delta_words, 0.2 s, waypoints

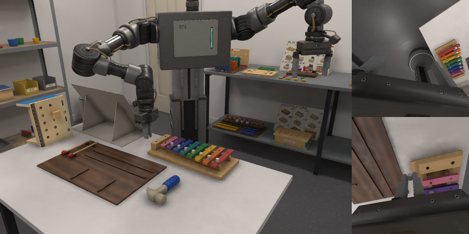R -142 536 1169, 0 100 0, 59 0 81, 13. L 498 242 1049, 0 100 0, -99 0 -14, 110. Base. Camera 643, -1 36 93, 100 3 0

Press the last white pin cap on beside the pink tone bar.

R right 54 down 4 away 8 tipaway 0 close 13 L right 0 B500500500
